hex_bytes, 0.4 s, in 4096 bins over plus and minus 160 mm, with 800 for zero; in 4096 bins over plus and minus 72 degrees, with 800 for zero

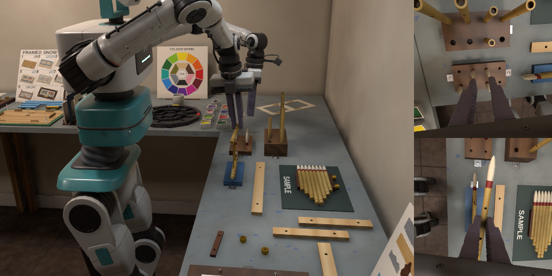R 86 447 1237, 12 99 8, 96 -10 -25, 11. L 150 483 1471, -8 99 -8, -5 -8 -100, 24. Base. Camera 628, -1 37 93, 100 3 0

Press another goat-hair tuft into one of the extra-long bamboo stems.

7AD76F91189B77276AFFF7E16D5BEC87386D875D03800800800
